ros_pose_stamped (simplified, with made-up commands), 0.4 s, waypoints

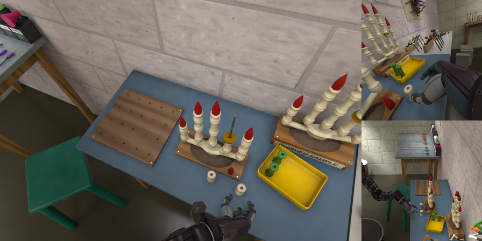R 374 -573 53, 75 -33 -58, -41 -91 0, 23, tips 13 15 104, 13 65 105, 5 37 62, -8 33 55, -18 33 50. Base. Camera 270 -460 672, 51 4 -86, -6 -100 -8
pose: {position: {x: 0.3737, y: -0.5730, z: 0.0527}, orientation: {x: 0.868, y: -0.186, z: 0.450, w: 0.096}}
gripper: {position: 0.0234}
thumb: {thumb_x: 0.0130, thumb_y: 0.0147, thumb_z: 0.1044}
index: {index_x: 0.0129, index_y: 0.0646, index_z: 0.1053}
middle: {middle_x: 0.0053, middle_y: 0.0367, middle_z: 0.0620}
ring: {ring_x: -0.0080, ring_y: 0.0333, ring_z: 0.0551}
little: {little_x: -0.0176, little_y: 0.0330, little_z: 0.0501}
base: {forward: 0.0000, left: 0.0000, turn_left: 0.000}

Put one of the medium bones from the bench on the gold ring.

pose: {position: {x: 0.3795, y: -0.5754, z: 0.0433}, orientation: {x: 0.868, y: -0.186, z: 0.450, w: 0.096}}
gripper: {position: 0.0172}
thumb: {thumb_x: 0.0130, thumb_y: 0.0206, thumb_z: 0.1034}
index: {index_x: 0.0129, index_y: 0.0586, index_z: 0.1042}
middle: {middle_x: 0.0053, middle_y: 0.0367, middle_z: 0.0610}
ring: {ring_x: -0.0080, ring_y: 0.0343, ring_z: 0.0541}
little: {little_x: -0.0178, little_y: 0.0329, little_z: 0.0496}
base: {forward: 0.0000, left: -0.0001, turn_left: 0.000}
